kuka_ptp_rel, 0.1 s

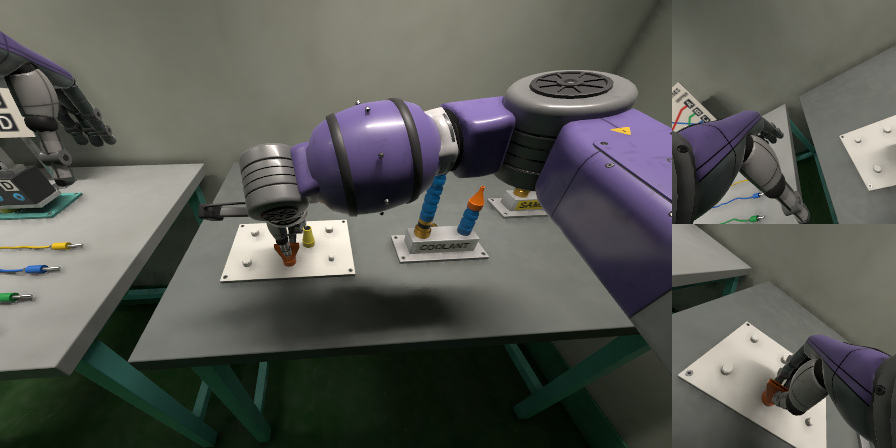R joints 131 27 -103 108 57 -83 100, 554 -42 56, 0 0 -100, 97 -22 0, 7, tips 15 32 124, 24 54 126, 6 54 125, -10 41 62. L joints 125 43 -57 100 66 -101 47, 577 184 262, 0 0 -100, -100 0 0, 96, tips 15 12 123, 21 -106 124, 4 -106 125, -13 -107 122. Torso joints 326. Camera 195 -26 396, 73 -23 -64, -30 -95 0

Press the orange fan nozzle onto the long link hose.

R: GRIP(0.0)
R: SET_ring({ring_x 0.0, ring_y 0.0, ring_z -1.8})
